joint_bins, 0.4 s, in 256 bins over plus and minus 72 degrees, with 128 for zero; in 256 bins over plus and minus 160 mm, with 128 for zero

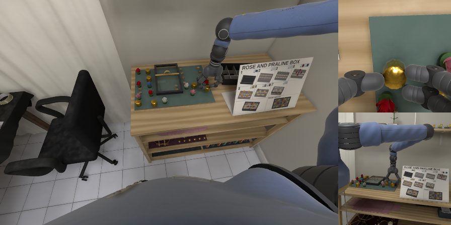R joints 100 48 -118 105 -69 1 61, 729 -329 60, 0 0 -100, 8 100 0, 24, tips 0 -25 159, 15 22 160, -15 21 160. Torso joints 706. Base. Head -6 57. Camera 127 -14 719, 54 -5 -84, -10 -99 0

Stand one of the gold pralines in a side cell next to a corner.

134 131 127 122 125 134 122 17 128 128 128 128 127 128 128 127 128 127 128 128 128 128 128
